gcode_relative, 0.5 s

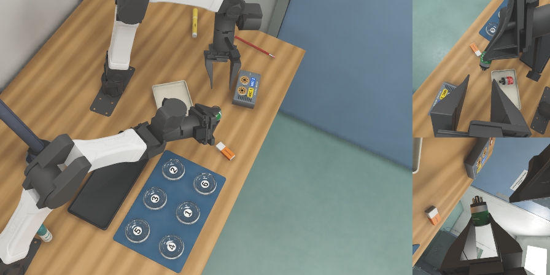R 403 259 120, 73 64 -25, -20 55 81, 31. L 389 327 168, 19 -51 -84, -95 -32 -2, 48. Camera 492 -367 1147, -8 47 -88, 94 33 9

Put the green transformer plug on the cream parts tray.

T1 G91 G1 X0.0 Y0.0 Z0.0 A0.0 B0.0 C0.0 S26.1
T2 G91 G1 X-2.8 Y-20.3 Z-5.3 A-1.6 B-0.3 C0.9 S48.1
